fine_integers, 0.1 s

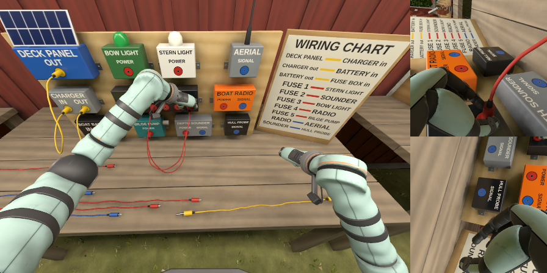R 469 -297 153, 50 -50 -71, 71 70 0, 12, tips 13 22 104, 13 57 105, 5 37 63. L 659 62 228, 64 2 -77, -3 100 1, 10, tips 17 -24 104, 13 -55 105, 6 -37 54. Base. Head 0 36. Camera 153 -1 561, 72 0 -70, 0 -100 0
46925,-29691,15254,9212,22082,-3757,1183,1252,2226,10428,1298,5677,10475,506,3661,6256,65926,6209,22844,-294,24455,202,966,1654,-2388,10389,1293,-5499,10502,562,-3729,5444,0,0,0,-24,6307

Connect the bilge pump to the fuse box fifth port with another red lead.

46956,-29684,15216,9212,22090,-3758,1169,1289,2237,10429,1282,5642,10472,503,3704,6202,64848,6180,23584,-337,24460,227,1232,1351,-2196,10439,1253,-5762,10471,561,-3640,6023,-19,6,-1,-46,6284
